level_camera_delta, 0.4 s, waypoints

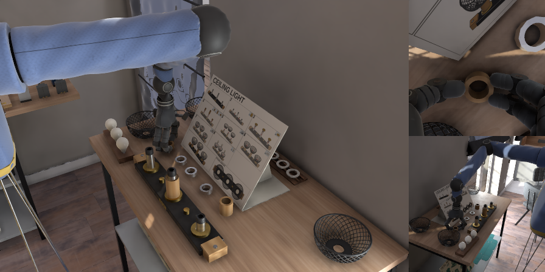R -150 865 1238, 0 100 1, -32 1 -95, 32, tips 0 -27 158, 15 27 160, -15 27 160. Base. Camera 877, -1 55 83, 100 2 0

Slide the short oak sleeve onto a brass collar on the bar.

R528430430500517500485t500506498i500495498m500494498 B500500500
